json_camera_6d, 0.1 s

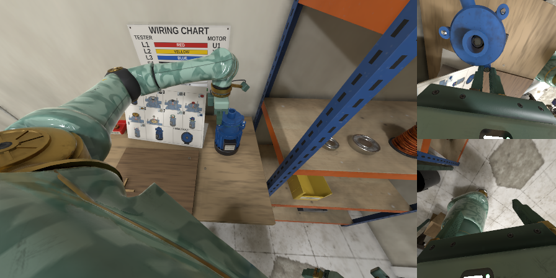R 351 455 410, 1 65 76, 73 52 -44, 110. L 42 -78 563, 0 65 76, 1 76 -65, 14. Base. Head 36 50. Camera 594, 0 -64 -77
{"right": {"position": [0.351, 0.455, 0.410], "rotation": [0.681, -0.561, 0.472, 0.733, 0.516, -0.444], "gripper": 0.110}, "left": {"position": [0.042, -0.078, 0.563], "rotation": [1.000, -0.007, 0.007, 0.010, 0.764, -0.645], "gripper": 0.014}, "base": [0.000, 0.000, 0.000], "head": [0.630, 0.873]}

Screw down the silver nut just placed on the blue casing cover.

{"right": {"position": [0.351, 0.454, 0.410], "rotation": [0.681, -0.561, 0.472, 0.733, 0.516, -0.444], "gripper": 0.110}, "left": {"position": [0.043, -0.077, 0.562], "rotation": [0.871, -0.376, 0.317, 0.492, 0.664, -0.563], "gripper": 0.024}, "base": [0.000, 0.000, 0.000], "head": [0.630, 0.873]}
